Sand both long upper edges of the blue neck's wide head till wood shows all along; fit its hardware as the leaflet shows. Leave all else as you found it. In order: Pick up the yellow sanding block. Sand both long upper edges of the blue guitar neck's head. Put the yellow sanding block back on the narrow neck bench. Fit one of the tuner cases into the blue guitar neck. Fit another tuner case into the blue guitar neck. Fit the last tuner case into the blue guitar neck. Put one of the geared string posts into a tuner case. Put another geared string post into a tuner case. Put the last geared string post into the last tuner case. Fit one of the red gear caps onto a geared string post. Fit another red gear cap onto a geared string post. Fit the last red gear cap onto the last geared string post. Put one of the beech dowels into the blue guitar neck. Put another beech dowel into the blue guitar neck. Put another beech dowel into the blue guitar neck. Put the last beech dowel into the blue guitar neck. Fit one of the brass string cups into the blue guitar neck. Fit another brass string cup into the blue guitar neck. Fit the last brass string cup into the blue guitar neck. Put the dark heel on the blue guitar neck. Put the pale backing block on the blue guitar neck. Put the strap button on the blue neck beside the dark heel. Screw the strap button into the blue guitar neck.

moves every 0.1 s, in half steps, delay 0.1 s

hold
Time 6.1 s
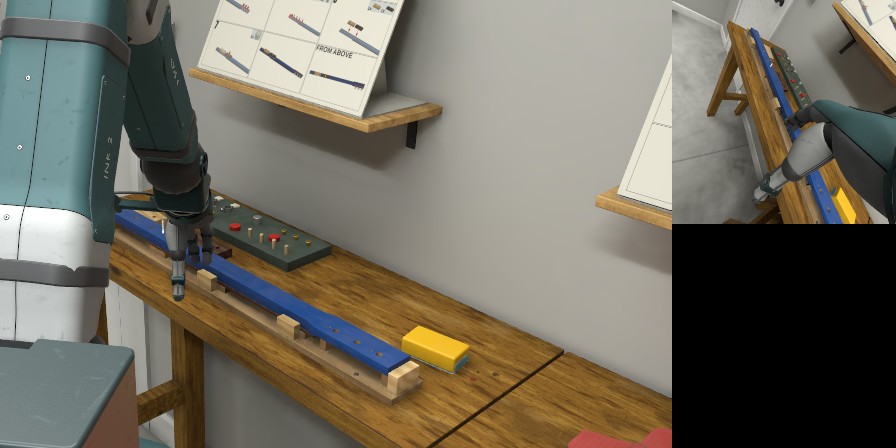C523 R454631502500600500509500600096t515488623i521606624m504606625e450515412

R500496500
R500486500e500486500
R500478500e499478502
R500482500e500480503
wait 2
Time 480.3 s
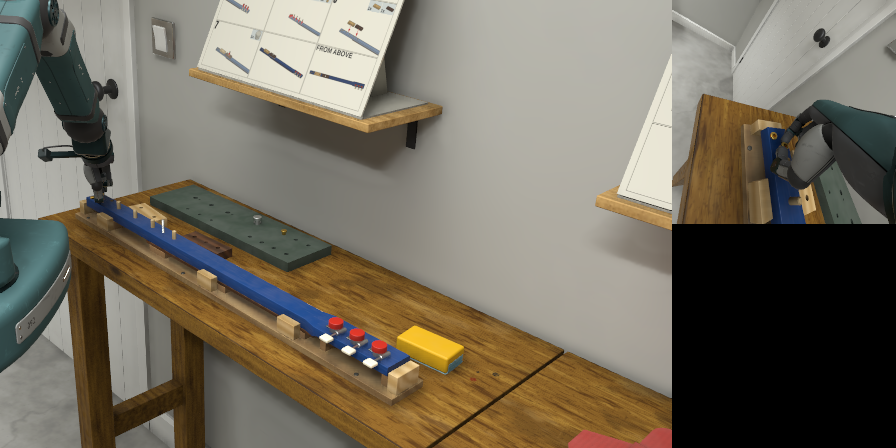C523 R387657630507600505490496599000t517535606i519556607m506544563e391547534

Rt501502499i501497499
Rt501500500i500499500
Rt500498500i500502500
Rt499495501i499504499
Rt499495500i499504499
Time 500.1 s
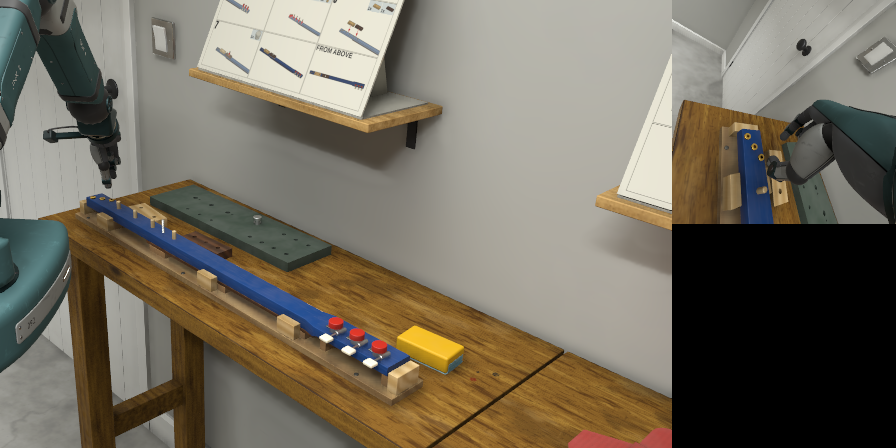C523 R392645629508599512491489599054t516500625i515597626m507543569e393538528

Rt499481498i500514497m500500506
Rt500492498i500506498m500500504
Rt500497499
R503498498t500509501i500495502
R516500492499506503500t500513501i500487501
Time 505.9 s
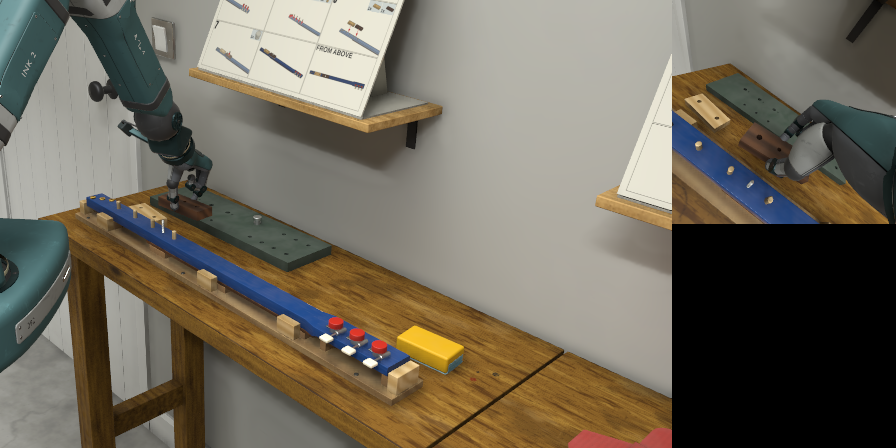C523 R428642598480597515558500581019t515522624i515570625m507544563e408524512

R391502488500480500500
R390504486498480501500
R395506486498480501500
R402504486500482500500
R419502489501484502500
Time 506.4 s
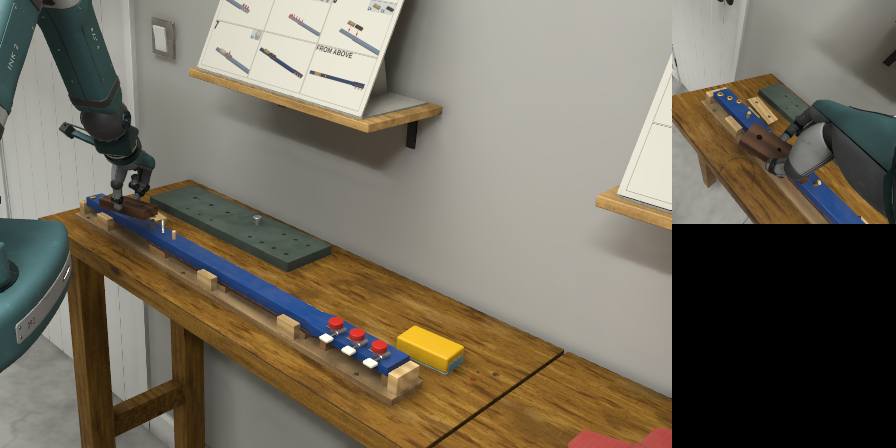C523 R405643595478597511544500590019t515522624i515570625m507544563e399521511

R438494493501488502500
R462492497
R482494498
hold
hold
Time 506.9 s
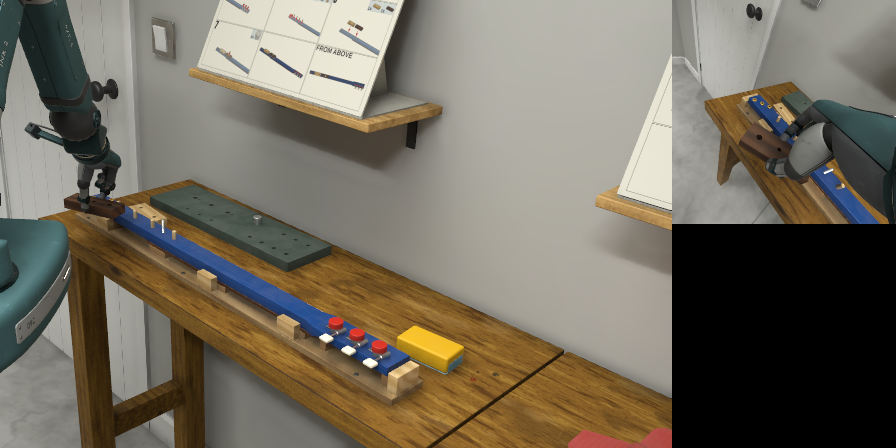C523 R394642593477597510538500592019t515522624i515570625m507544563e395520509

hold
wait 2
B500500495
B500500484
B500500471
R502500499 B500500459
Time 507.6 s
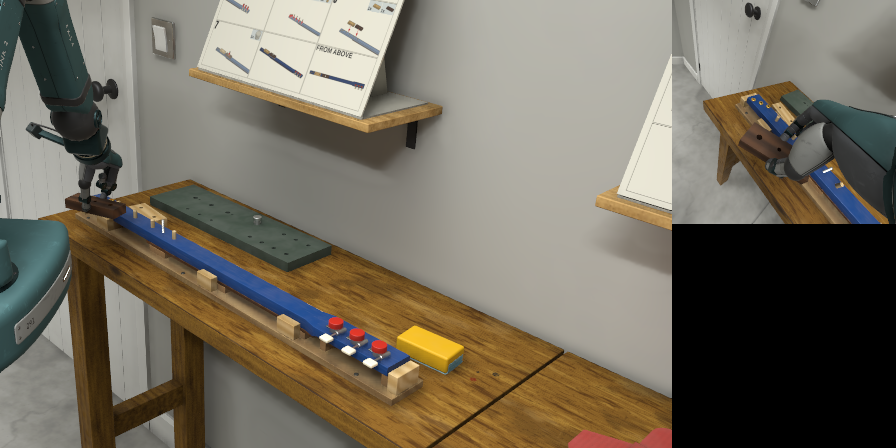C523 R397642593477597510540500591019t515522624i515570625m507544563e397520509

R502500499 B500500448
R502500499 B500500439
B500500431
R501498499t501519495m500501499 B500500425
R501498499 B500500420
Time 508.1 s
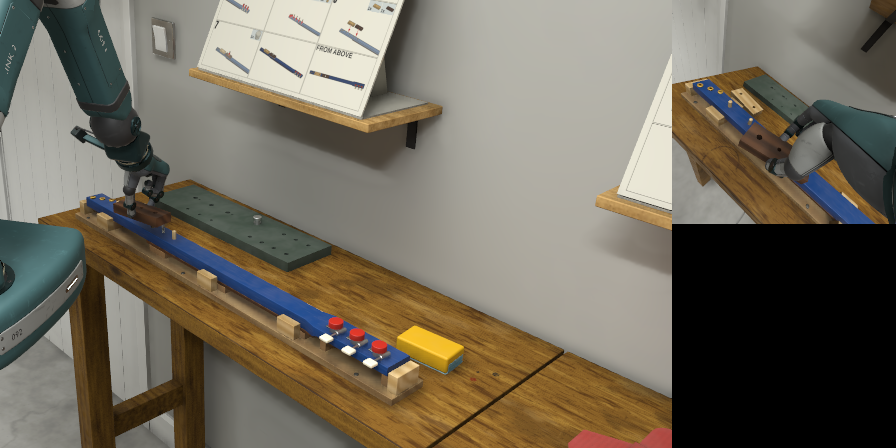C523 R425642586479597515558500581019t515522624i515570625m507544563e408520503

B500500418
B500500417
B500500417
B500500420
B500500425
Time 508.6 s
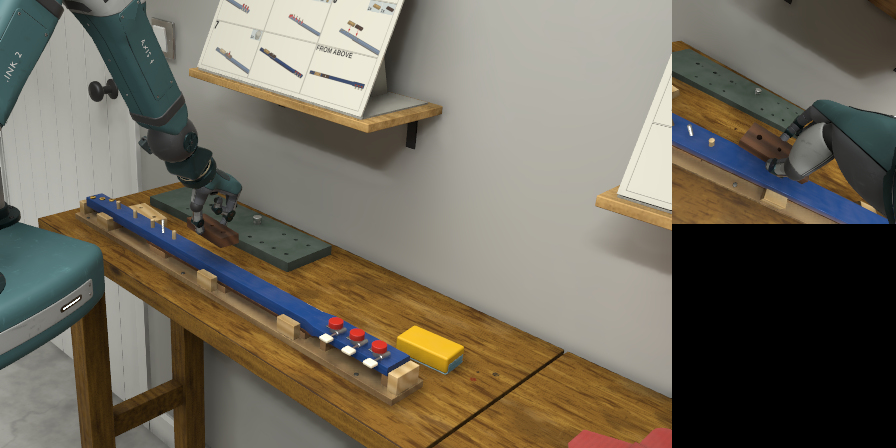C523 R462642564485597521581500559019t515523624i515570625m507545562e419520492

B500500432
B500500440
R500500500 B500500449
B500500460
B500500471
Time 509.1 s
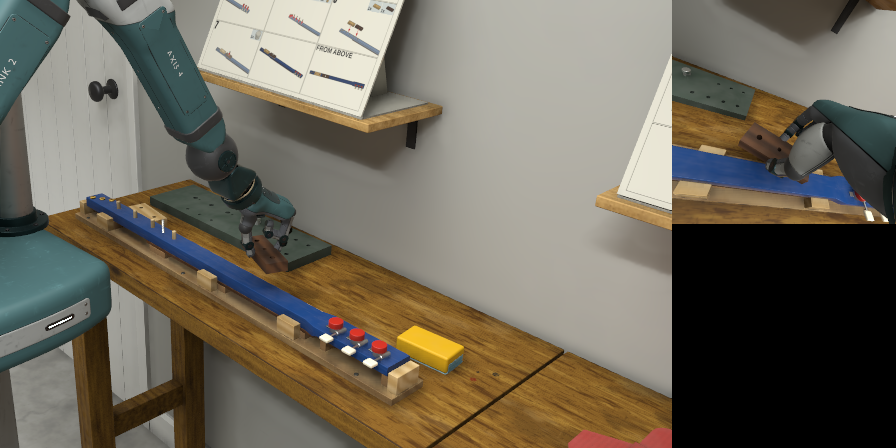C523 R482642545490597523591500541019t515523624i515570625m507545562e425520483

B500500484
R498500502 B497500494
B485500500
B469500501
R495498503498500500500 B456500501
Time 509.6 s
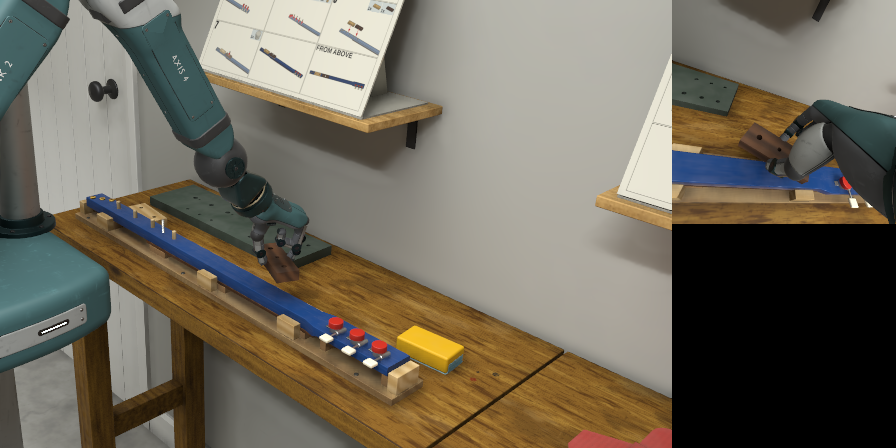C523 R482642544490597524592500538019t515523624i515570625m507545562e421520486

B452500501
B457500500
B470500500
R502500498500500500500 B487500502
B498500512
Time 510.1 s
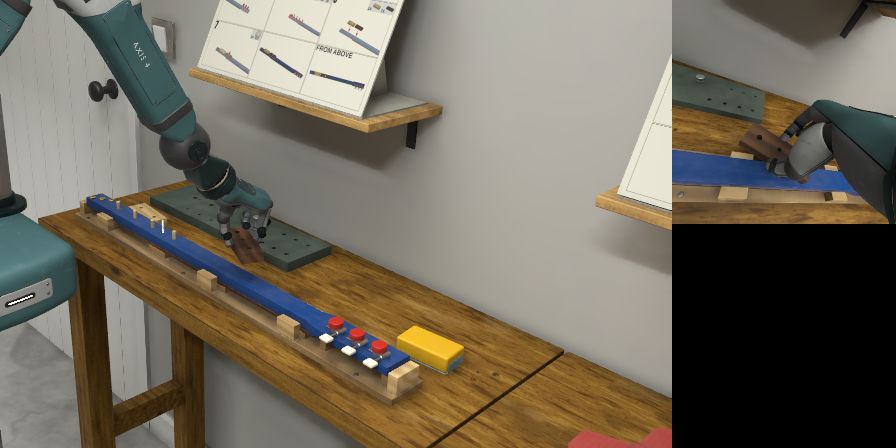C523 R467642559490597523592500539019t515523624i515570625m507545562e409520499

R503500496 B501500528
R498500502 B501500545
B500500559
B500500568
R501498498 B500500573
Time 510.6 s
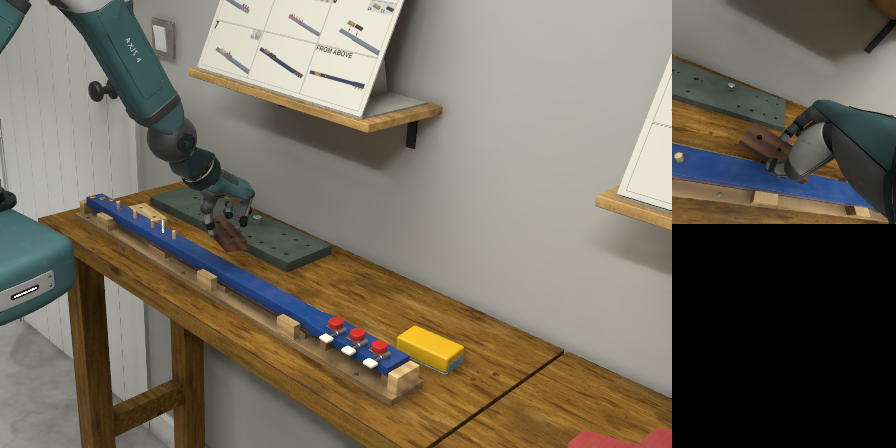C523 R454642573487597521586500551019t515523624i515570625m507545562e405520506

B500500571
B500500564
B500500552
B500500537
R501500498 B500500519
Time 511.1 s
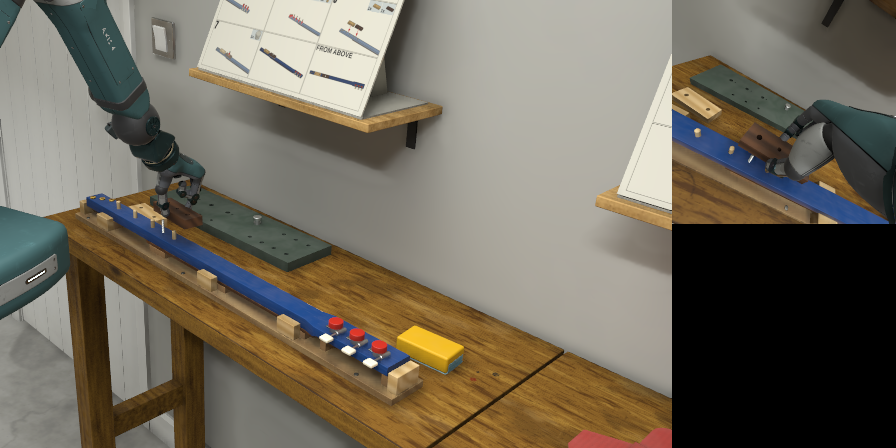C523 R431642591482597518572500569019t515523624i515570625m507545562e397520514

hold
R501500498
hold
hold
R499500502
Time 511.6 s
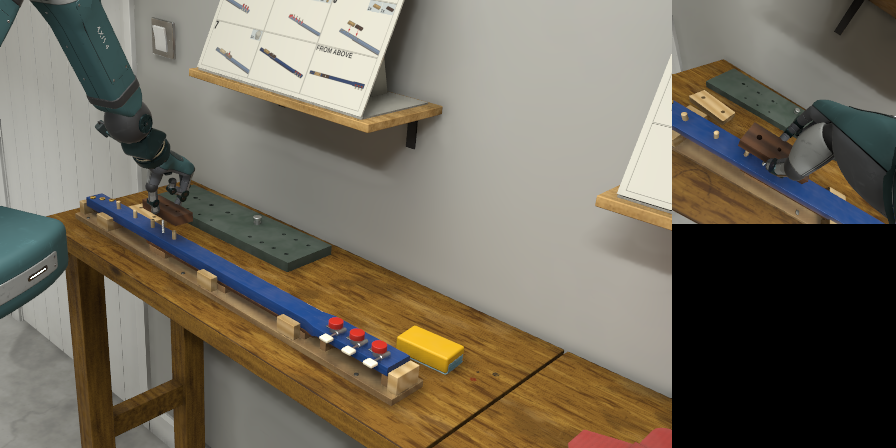C523 R429642592482597518571500570019t515523624i515570625m507545562e397520515

R499502502
hold
R499500502
hold
hold
R491504499501496498500
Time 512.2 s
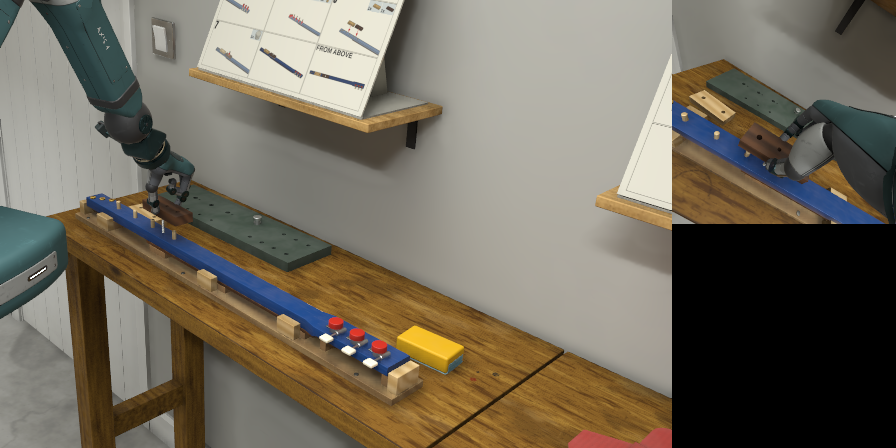C523 R429643593482597518571500570019t515523624i515570625m507545562e397521515

R483510496499494497500
R485516497
R494516498
R500510500
hold
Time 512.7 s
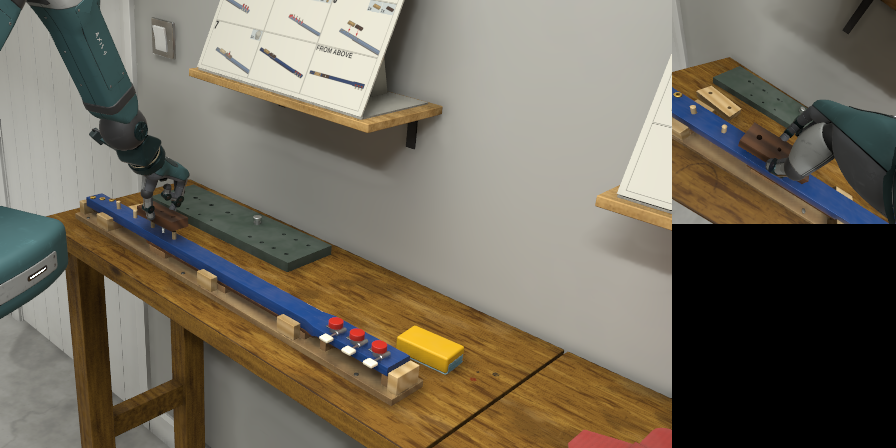C523 R426646592483597517569500572019t515523624i515570625m507545562e397522517

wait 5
R501500498
hold
hold
hold
R500508500
R500516500
R500522500
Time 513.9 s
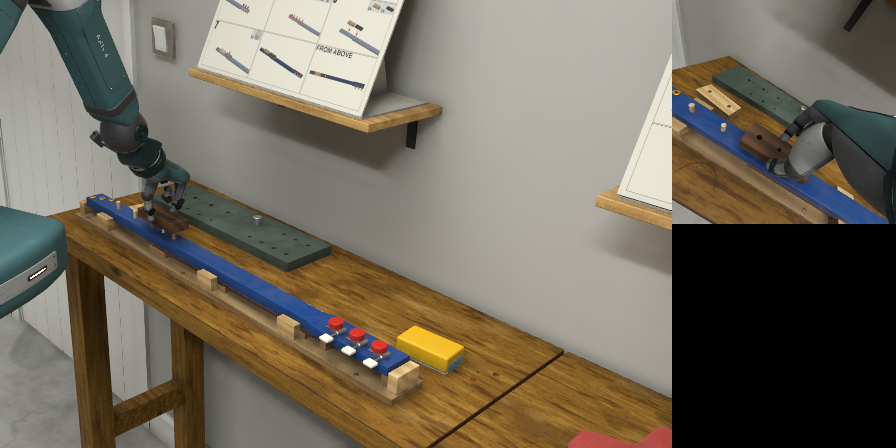C523 R426648592483597517569500572019t515523624i515570625m507545562e398523518

R500520500
R498520499t500519495
R498518499
R500512500
hold
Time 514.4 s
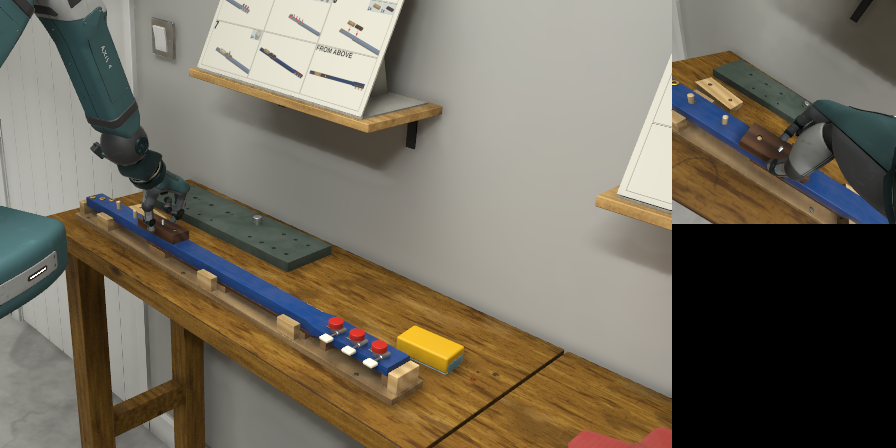C523 R426652592483597517569500572019t514522624i515570625m507545562e399525521

hold
R500500500
hold
hold
hold
R500500500
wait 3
Rt502518496i503483496
R500502500t501509498i502492498
R500504500t500499500i499500500
R500504500t499498500i499502500
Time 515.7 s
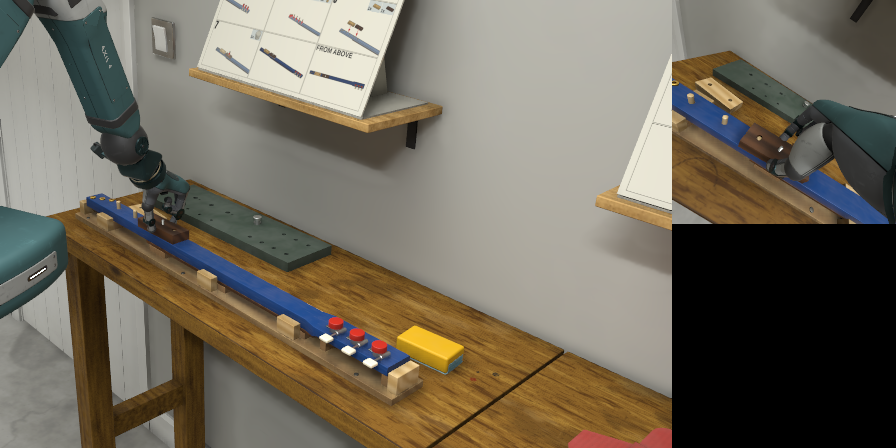C523 R426652592483597517569500572021t514522624i515570625m507545562e399525521

R500504500t499496500i499504500
Rt500495500i500506500m500499503
Rt501495500i501506500m500498507
Rt501498500i501503500m500499508
Rm500499507
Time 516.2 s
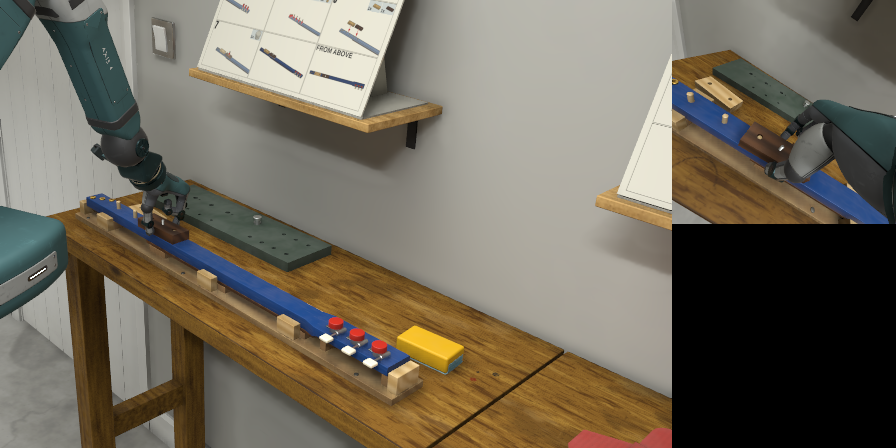C523 R426653592483597517569500572029t514516624i515577625m507543568e399526521

R500488500m500500505
R500468500t501502500i500499500m500500504
R504454505497496498500t501504500i500497500
R513450513494490494500t501509499i501492499m500500499
R527462525491484489500t500504500i500496500m499500500
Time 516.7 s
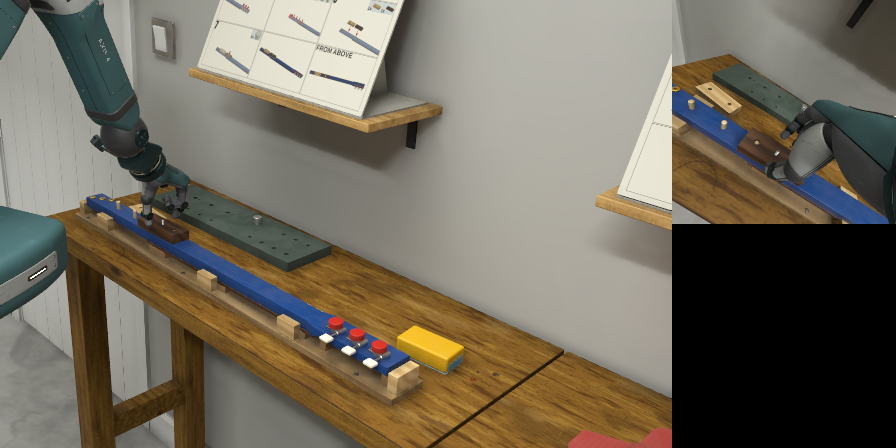C523 R427646593483597515568500574025t515518624i515575625m507543574e397522517

R536480533490480486500t500498500i500502500
R538496537488478485500m500500501
R536500536488478485500
R531500530490480486500
R522500522495486489500
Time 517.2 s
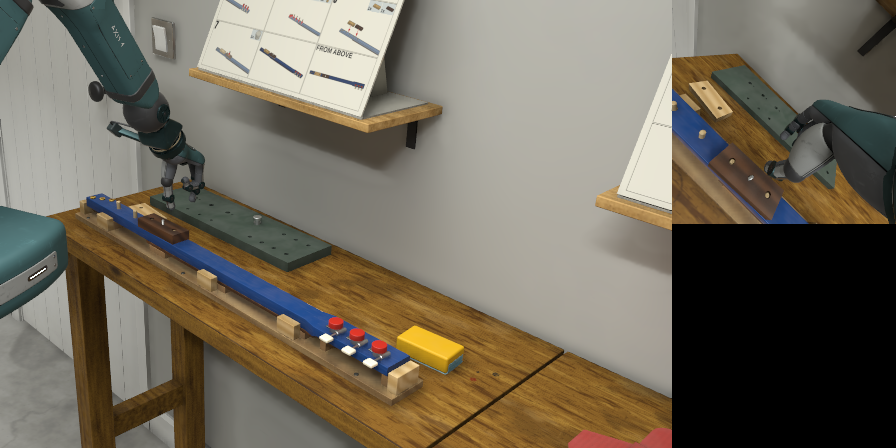C523 R437642601495600503552500585026t515518624i515576625m506543574e400525520

R512500510497492493500
hold
R502498501
hold
R500500500
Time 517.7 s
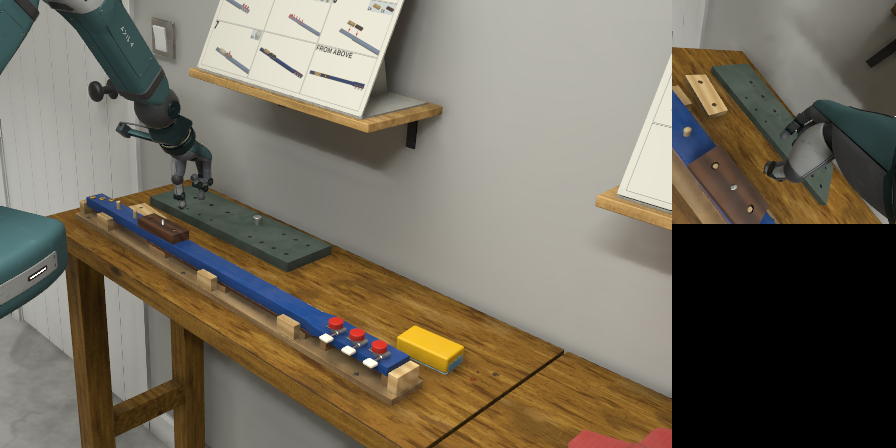C523 R438642603498600501549500587026t515518624i515576625m506543574e401526521

B500500495
B500500483
R501500498 B500500465
B500500448
R502500497 B500500436
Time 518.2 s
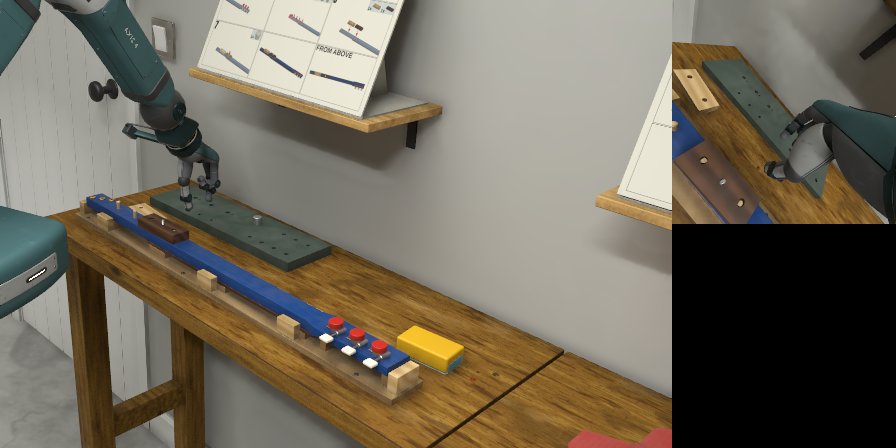C523 R447643598498600502555500584026t515518624i515576625m506543574e405526517

B500500430
R501498498 B500500429
B500500432
B500500441
B500500455
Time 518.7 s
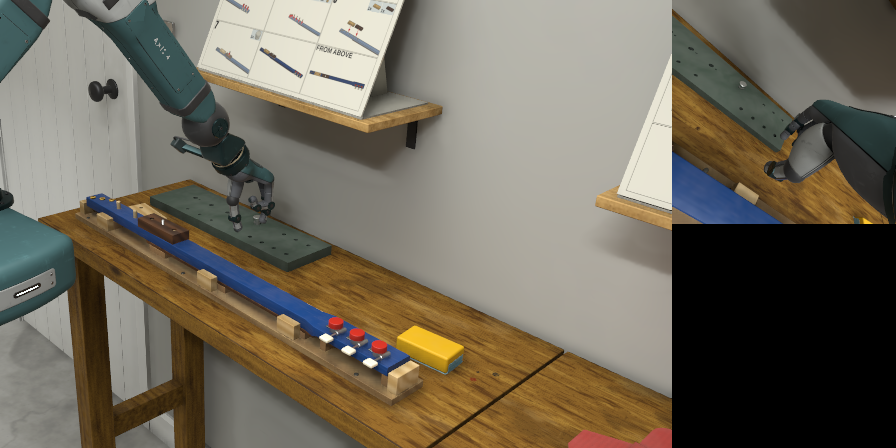C523 R475642571498600502575500567026t515518624i515576625m506543574e413526506

R498500501 B500500472
B499500488
R497500503 B493500498
B484500501
B473500501
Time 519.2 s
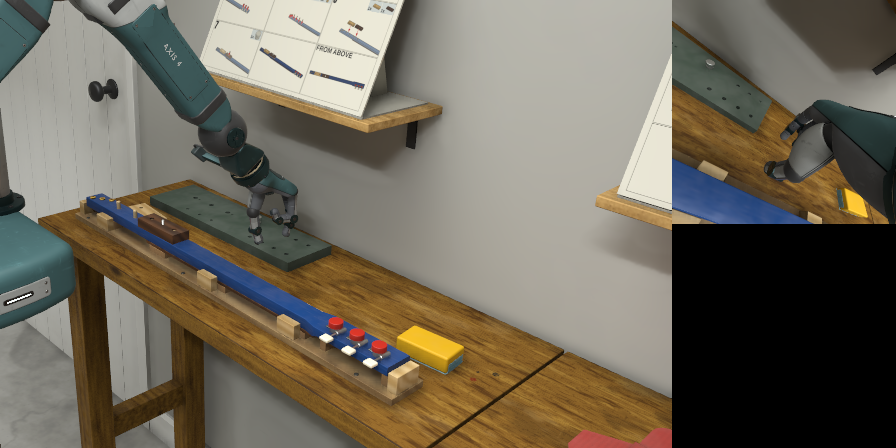C523 R478643567498600503578500563026t515518624i515576625m506543574e413526505

B463500501
B453500500
B445500500
B439500499
B434500499
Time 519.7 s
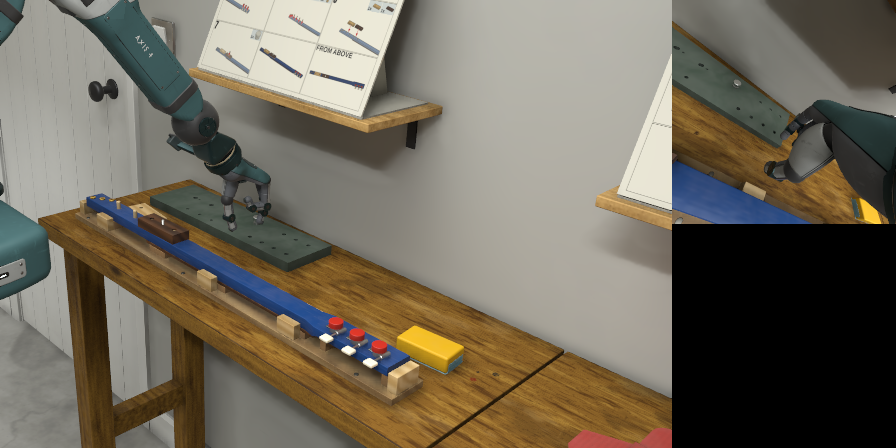C523 R463643582498600502578500563026t515518624i515576625m506543574e395526522

B430500499
B427500499
B427500499
B428500499
B431500500
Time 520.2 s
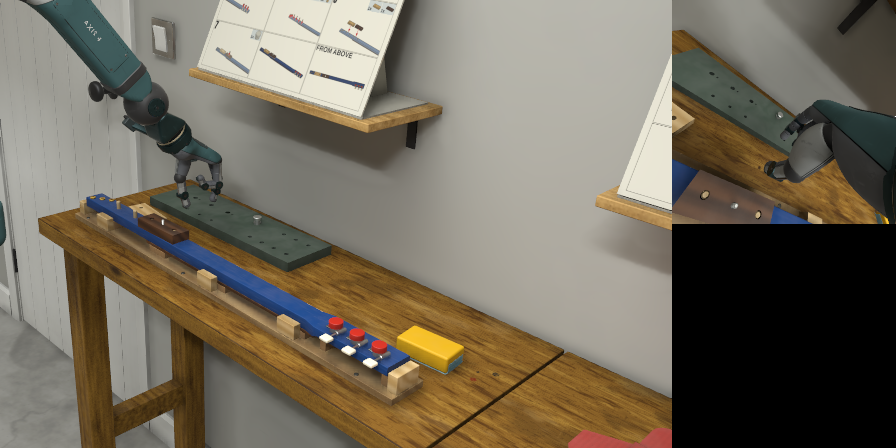C523 R434642610498600502578500563026t515518624i515576625m506543574e369526547

B436500500
B442500500
B449500499
B457500499
B467500500
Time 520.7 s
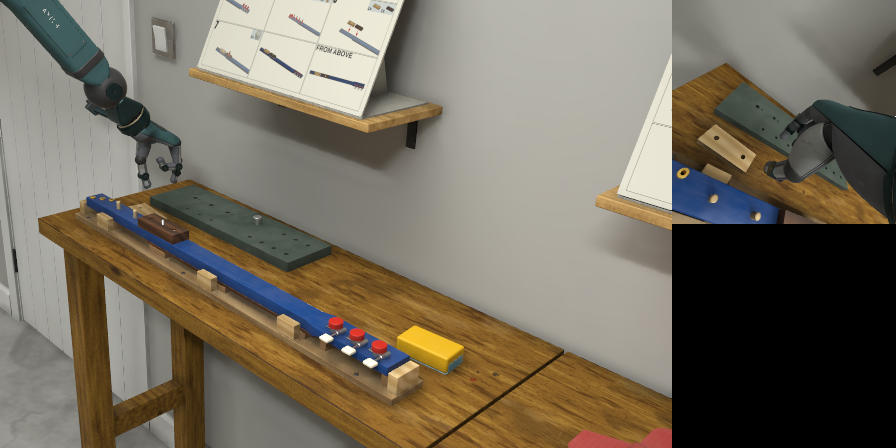C523 R416642628498600502578500563026t515518624i515576625m506543574e349526567

B477500500
B488500500
hold
hold
hold
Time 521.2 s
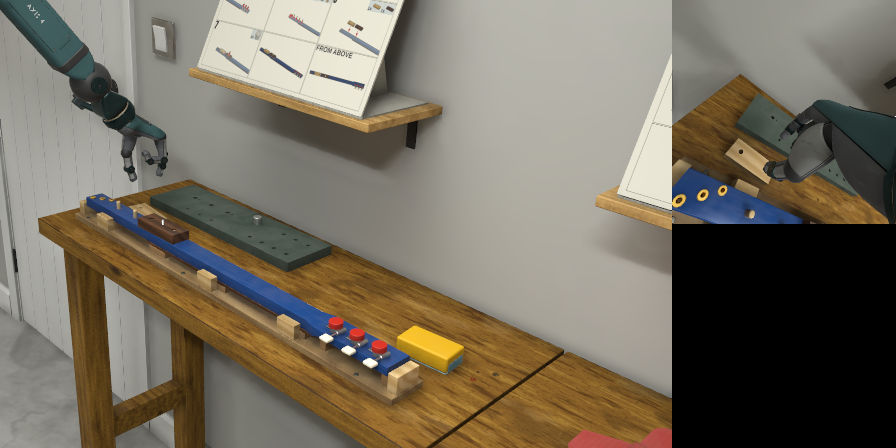C523 R410642634498600502578500562026t515518624i515576625m506543574e345526572

hold
hold
hold
R500502498
R505512495500502500500
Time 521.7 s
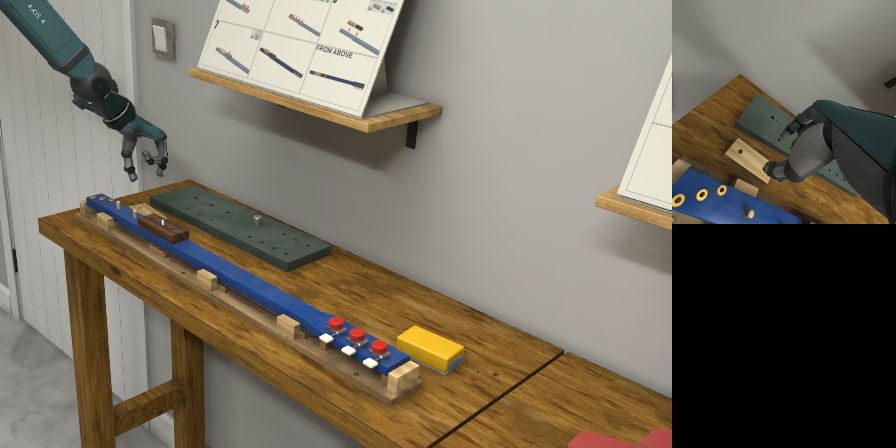C523 R410643634498600502578500562026t515518624i515576625m506543574e345526572

R512524492
R509536494
R500544500
R495540503
R495530503
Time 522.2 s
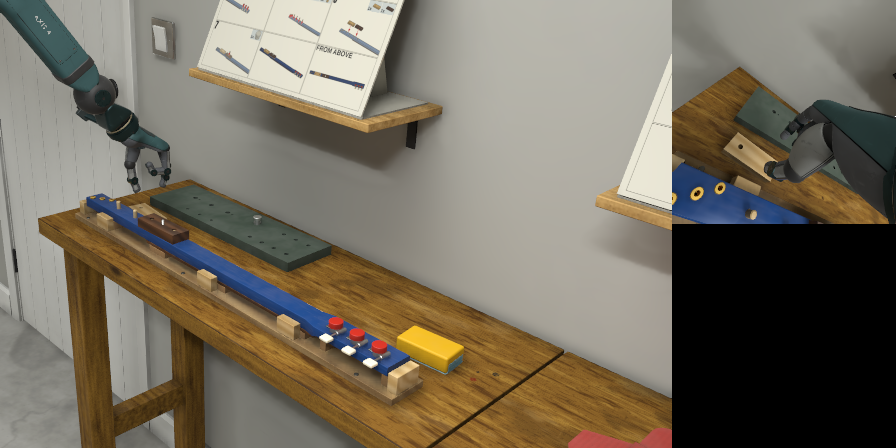C523 R411651633498600502579500562026t515518624i515576625m506543574e349531574

R498518502
hold
hold
hold
R495516505500498500500
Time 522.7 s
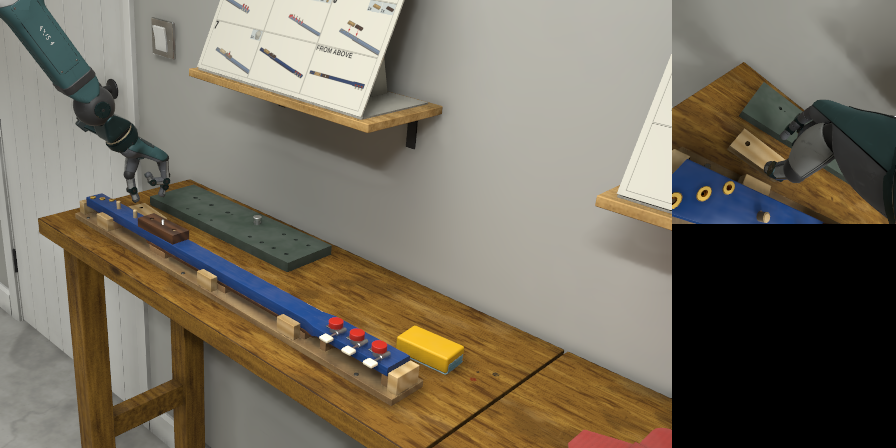C523 R411654633498600502579500562026t515518624i515576625m506543574e349532575

R490534508
R492544511
R494542509
R500534508
R505522507500500500500
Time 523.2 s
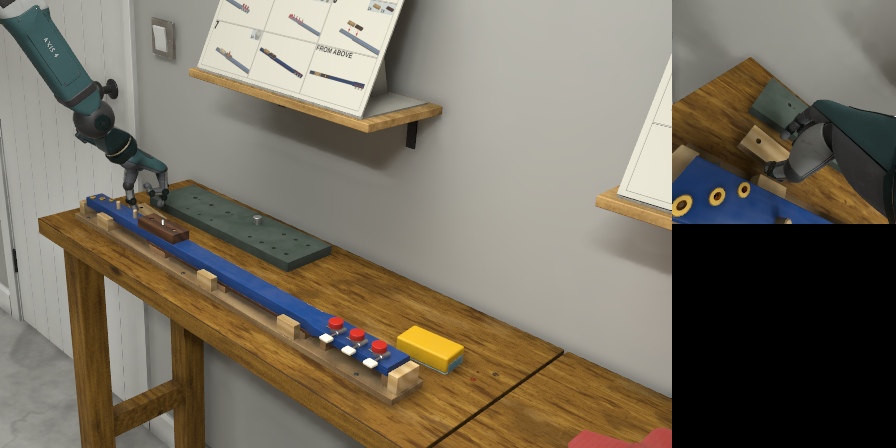C523 R409663636498600503578500563025t515519624i515576625m506543574e352538579

R505512503
hold
R500498500
Rt500505500i500496500
hold
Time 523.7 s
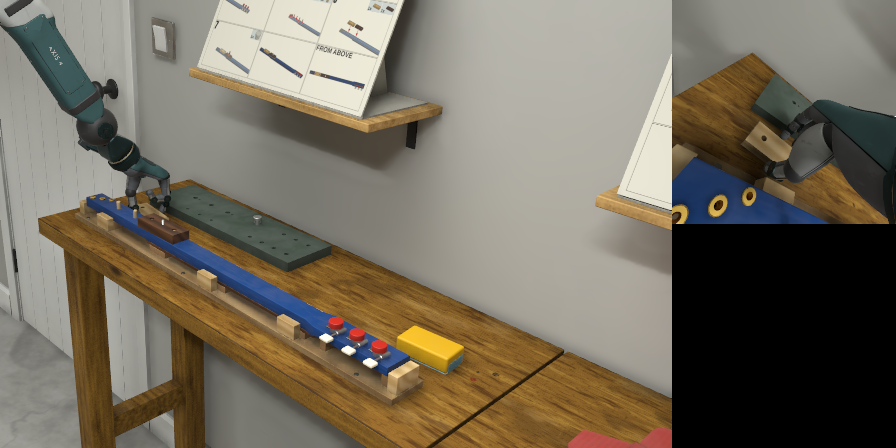C523 R410664636498600503578500563025t515519624i515575625m506543574e353540580

Ri500496500
Rt500504500i500496500
Rt500502500
Rt500509498i501490498m500500498
Rt501516496i502484496m500500497
Rt501517496i502483496m500500497
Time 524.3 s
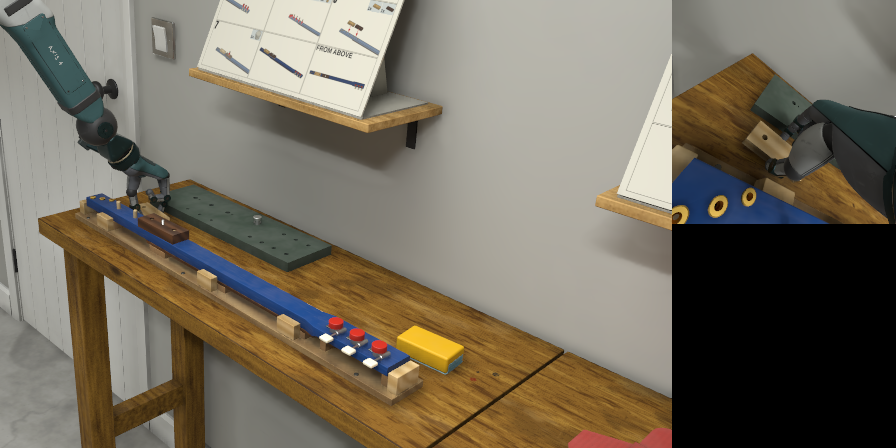C523 R410664636498600503578500563018t515523624i516571625m506543572e353540580

Rt501518496i502482496m500500497
Rm500500497
Rm500500497
Rm500500497
hold
R500496500m500500497
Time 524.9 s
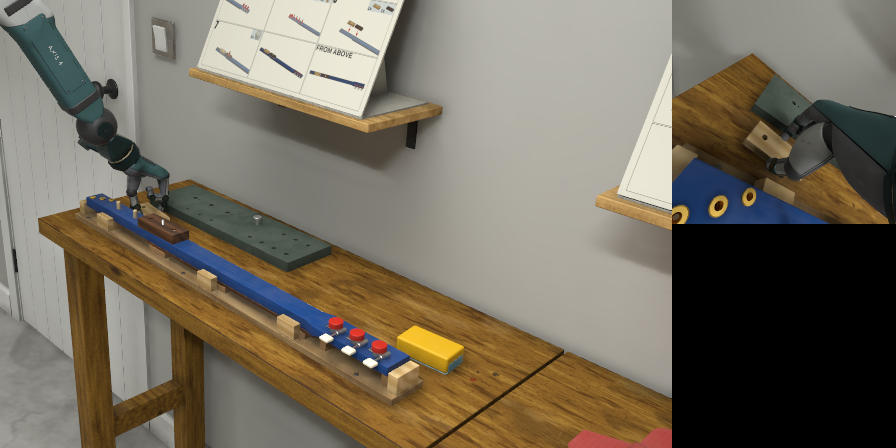C523 R410664636498600503578500563018t515523624i516571625m507543567e353540580

R500482500
R500460500
R498432500t502518496m500501498
R490414498500498500500
R460422494500494500500
